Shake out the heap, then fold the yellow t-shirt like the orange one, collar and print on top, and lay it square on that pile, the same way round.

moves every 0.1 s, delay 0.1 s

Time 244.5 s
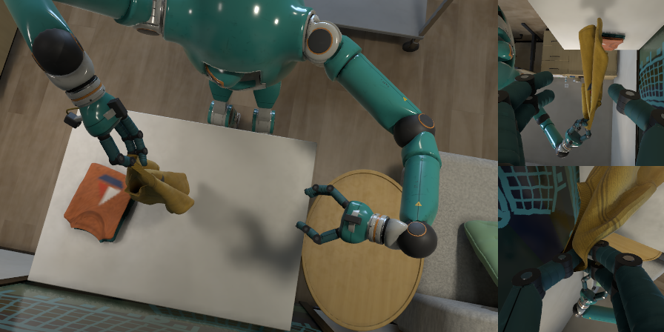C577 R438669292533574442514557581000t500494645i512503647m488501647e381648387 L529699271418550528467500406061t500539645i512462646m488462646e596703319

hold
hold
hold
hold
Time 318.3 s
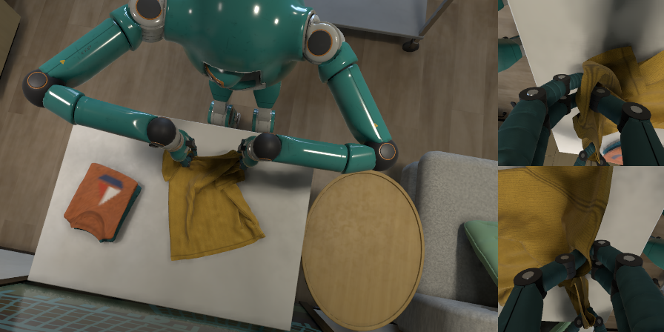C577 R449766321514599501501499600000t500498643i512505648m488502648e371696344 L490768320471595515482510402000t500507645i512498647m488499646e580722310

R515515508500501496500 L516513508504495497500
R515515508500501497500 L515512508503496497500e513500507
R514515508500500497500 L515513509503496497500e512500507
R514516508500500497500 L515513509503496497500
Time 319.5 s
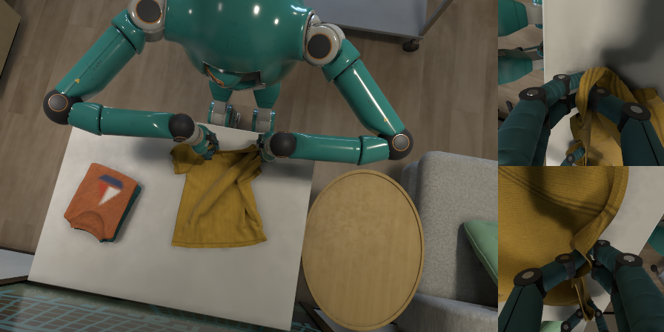C577 R464781330525597501502498600000t500498643i512505649m488502647e377708337 L505781330478595522497522402000t500507645i512498647m488499646e592725318

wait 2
Lm500523486
L500499501t500482488i500513491m500511492
Lt500505498i500490499m500488500
L501499501t500522501i500478500m500474501
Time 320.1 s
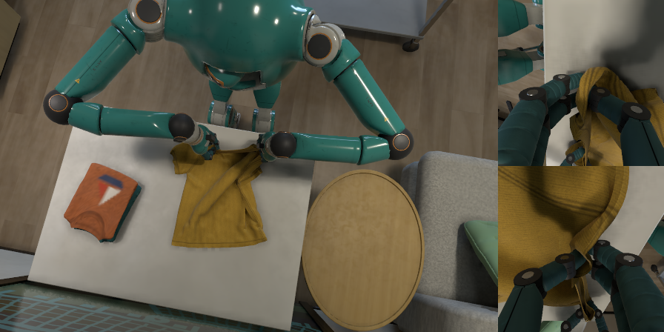C577 R464782330526597501502498600000t500498643i512505649m488502647e376709337 L505782330478595522497522403000t500507645i512498646m488499646e593725318

L501499500t500526502i500473501m500473501
L500498500t500523501i500477501m500477500
Lt500509500i500488500m500489500
L500498500t500501500i500496500m500496500
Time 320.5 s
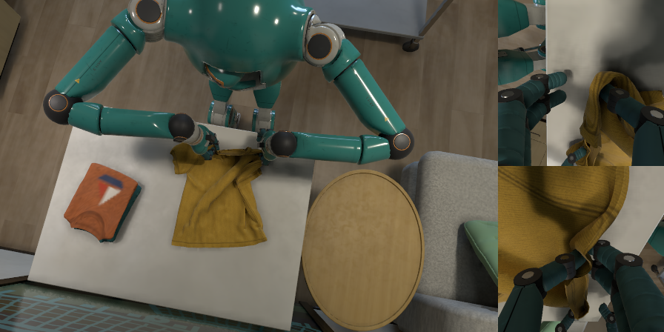C577 R464782330525597501502498600000t500498643i512505649m488502647e376709337 L505781330478595522497522402040t500531646i512473647m488473647e593725318

L500496500
L500494500m500501500
L501491499
L502488498
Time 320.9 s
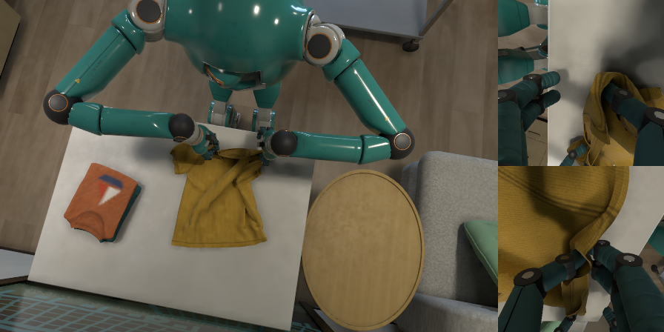C577 R464782330525597501502498600000t500498643i512505649m488502647e376709337 L505780330478595522497522402046t500532646i512469647m488469646e593724318

L502486498
L503486498
L504486497499499500500
L505487495497499500500
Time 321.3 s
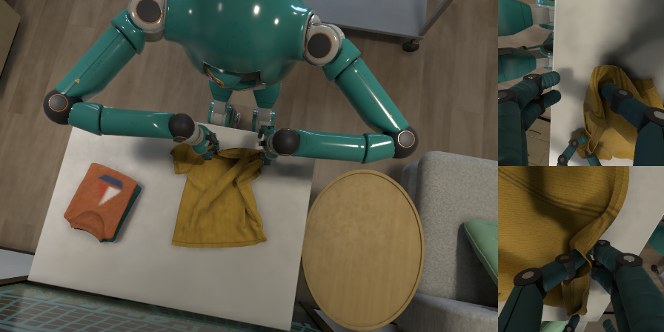C577 R464782330525597501502498600000t500498643i512505649m488502647e376709337 L506774329478595522497522402045t500532646i512469647m488470646e594721318

L508487493495500500500
L511487490495500501500
L513487487495500501500
L515488485495500501500
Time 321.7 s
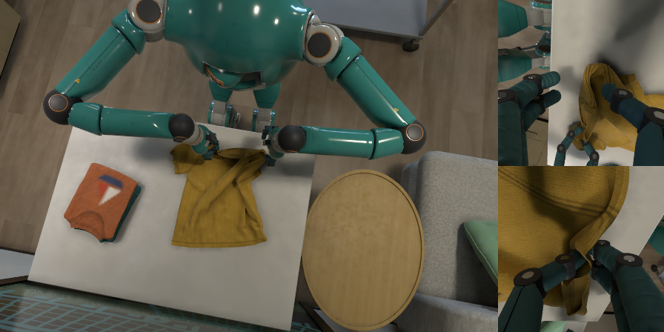C577 R464782330525597501502498600000t500498643i512505649m488502647e376709337 L510768326477596516498516401045t500532646i512469647m488470646e598715320

L518487482495500501500
L520487480495500501500
L521486479495500501500
L521487479495500500500
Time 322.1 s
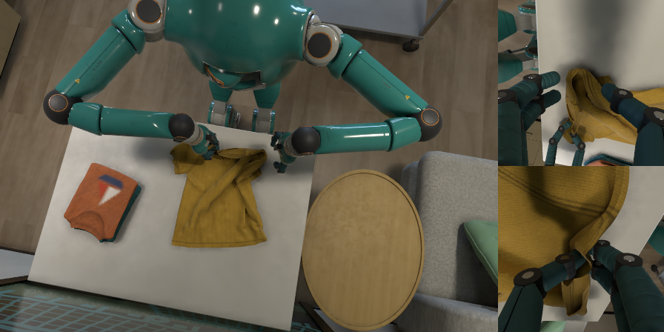C577 R464782330525597501502498600000t500498643i512505649m488502647e376709337 L517763319476597509497508400045t500532646i512469647m488470646e605708327

L514492487497500500500
hold
L500500499
hold
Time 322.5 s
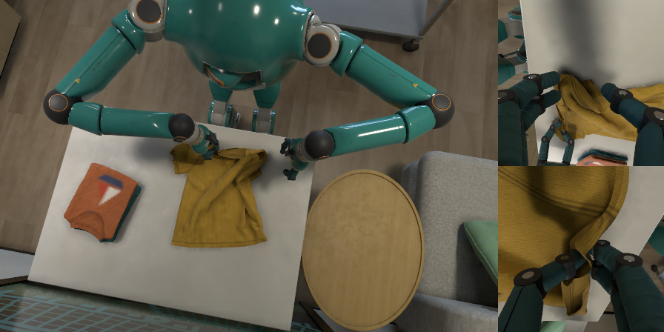C577 R464782330525597501502498600000t500498643i512505649m488502647e376709337 L523759313475597504497504400045t500532646i512469647m488470646e609704333

Lt500497500i500503500m500502500
L498500499500502499500t500495499m500503500
L495500498499504499500t500498500m500502500
L491501496499507499500t500495499i500504499m500504499
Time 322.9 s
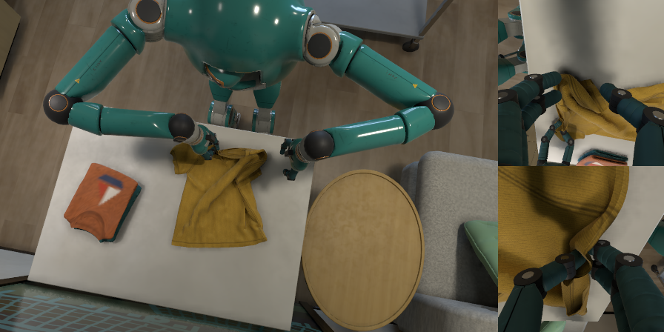C577 R464782330525597501502498600000t500498643i512505649m488502647e376709337 L523759313476597504496504400041t500529645i512471647m488471646e608704332

L488502495498510498500t500501500i500501500m500501500e486507483
L485503494498514497500e480509478
L483504494497516496500i500499501m500499501
L483507494497517496500
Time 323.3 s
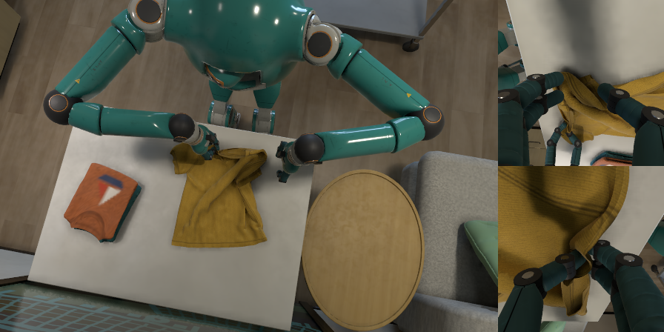C577 R464782330525597501502498600000t500498643i512505649m488502647e377709337 L518760311479598505482502402038t500528645i512473646m488473646e603707325

L483509494497517496500
L484510496497518496500
L485511497497518496500
L486512498497518496500
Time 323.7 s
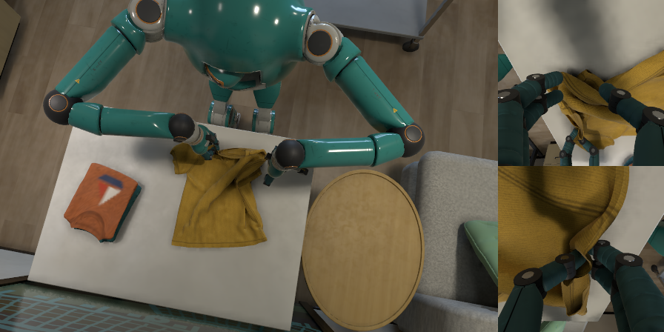C577 R464782330525597501502498600000t500498643i512505649m488502647e377709337 L511763308487599506457499410040t500529645i512472647m488472647e592713316

L488513499497517496500
L489515499497517496500
L489517500497517497500
L490520502497516497500
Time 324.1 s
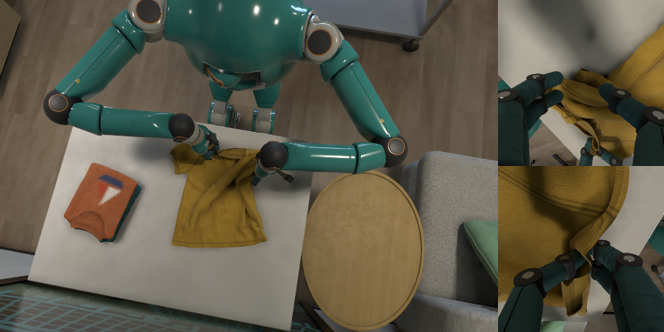C577 R464782330525597501502498600000t500498643i512505649m488502647e376709337 L506769308494600504435499424040t500529645i512472647m488472647e583717310

L492523502497513497500
L494525502498510498500
L496525503499508499500
L497519503499506499500
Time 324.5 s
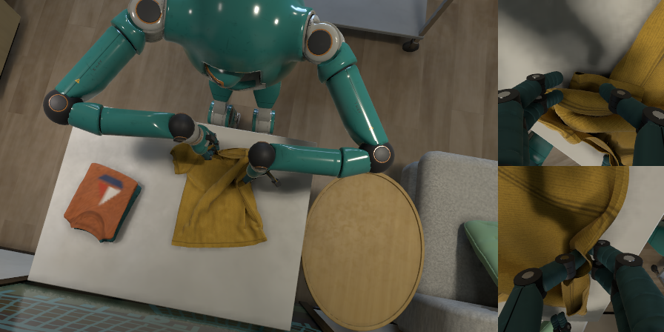C577 R464782330525597501502498600000t500498643i512505649m488502647e376709337 L502779308499600501421500438040t500529645i512472647m488472647e578723308

L498513502499504499500
L499507501
hold
Lt500501501
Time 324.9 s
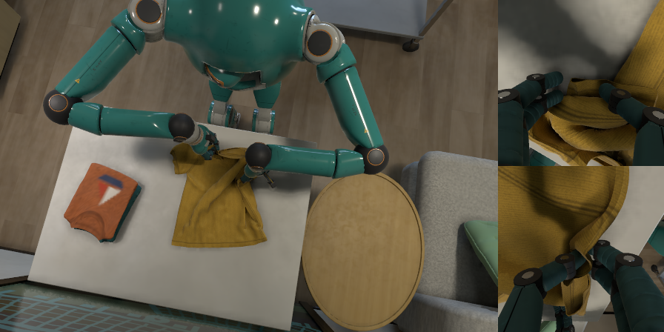C577 R464782330525597501502498600000t500498643i512505649m488502647e376709337 L501785309500600500417500444039t500528645i512472647m488472647e576726308

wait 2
L500503500
L500504500
hold
Lt500502501
hold
R500500500 L501504501i500500499m500500499
Lt500497501i500505500m500505500
Lt500496501
Lt500495500i500505500m500505500
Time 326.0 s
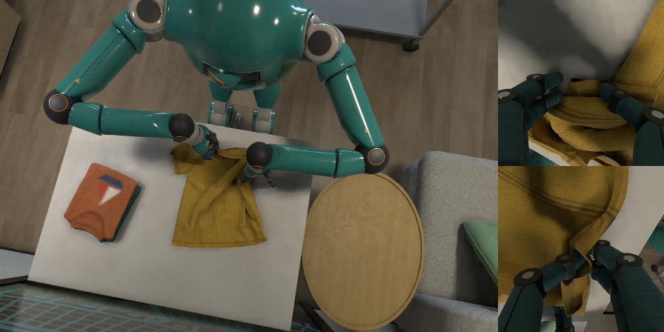C577 R464782330525597501502498600000t500498643i512505649m488502647e376709337 L501785309499600499417499444038t500528645i512473647m488473646e576726308

Lt500494500i500506500m500505500
Lt500494500i500506500m500505500
Lt500499500i500505500m500505500
Lt500501500i500506500m500505500
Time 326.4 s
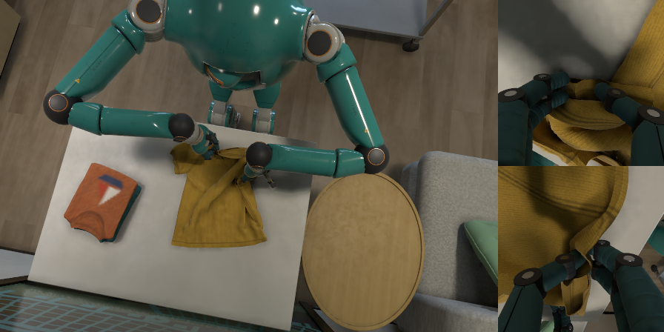C577 R464782330525597501502498600000t500498643i512505649m488502647e376709337 L501785309499600499417499444027t500523646i512480647m488479647e576726308

Li500506500m500505500
Li500506500m500505500
Li500506500m500505500
Li500506500m500506500
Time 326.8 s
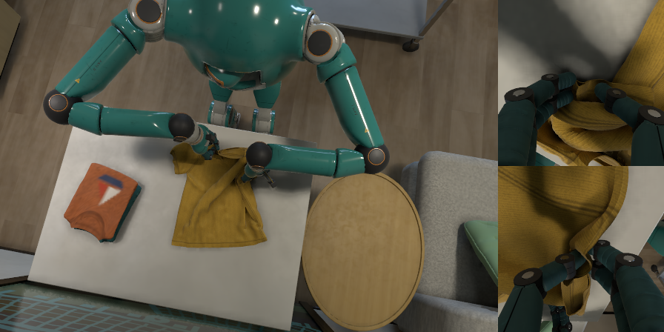C577 R464782330525597501502498600000t500498643i512505649m488502647e376709337 L501785309499600499417499444021t500524645i512487647m488485647e576726308

Li500506500m500506500
Li500506500m500506500
Li500506500m500506500
Li500506500m500506500
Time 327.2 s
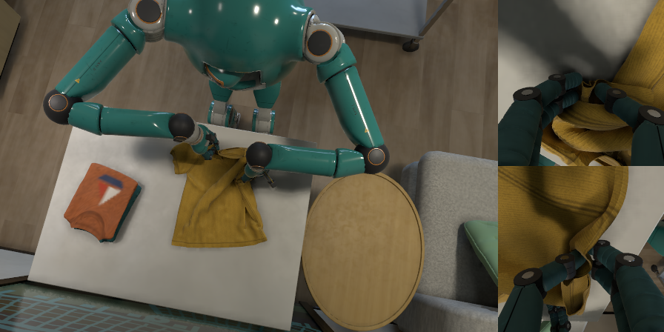C577 R464782330525597501502498600000t500498643i512505649m488502647e376709337 L501785309499600499417499444015t500524645i512494647m488491647e576726308

Li500505499m500506499
Lm500506499
Lt500495499i500505498m500505498
Lt500482494i500513493m500512494
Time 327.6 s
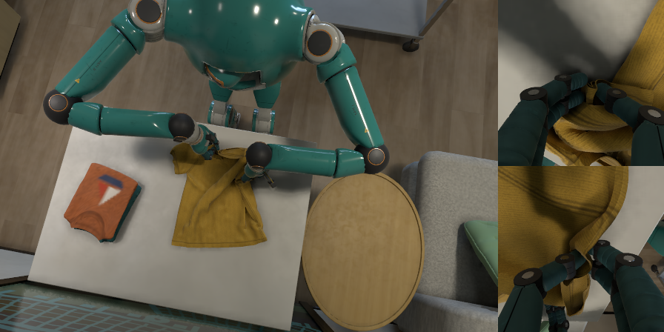C577 R464782330525597501502498600000t500498643i512505649m488502647e376709337 L501785309499600499417499444008t500524645i512499646m488498646e576726308

L501504501t500471487i500521487m500519488
Lt500472486i500520487m500520488
Li500518489
hold
hold
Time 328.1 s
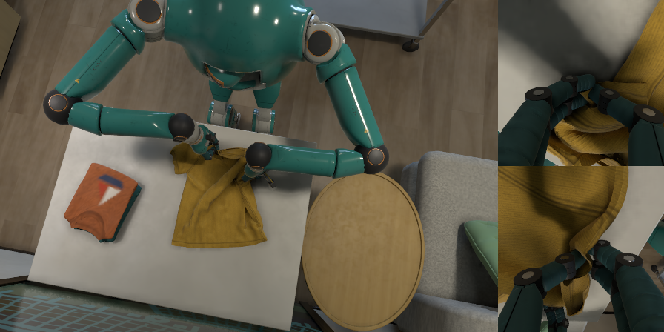C577 R464782330525597501502498600000t500498643i512505649m488502647e376709337 L501785309500600499417499444000t500515642i512507643m488502644e576727308

hold
L501499500
L502495499
L503490497
L504486496500499500500
L507487496500496500500
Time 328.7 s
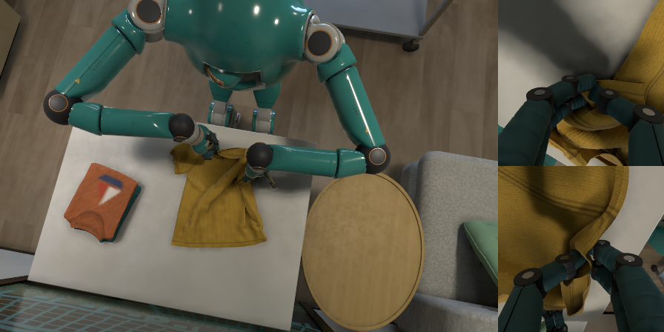C577 R464782330525597501502498600000t500498643i512505649m488502647e376709337 L502782308500600500418500443000t500515642i512508643m488502644e577725308

L510489495500493500500e510489503
L512491494501493500500e512489504
L514492492500493500500
L513496494500494500500
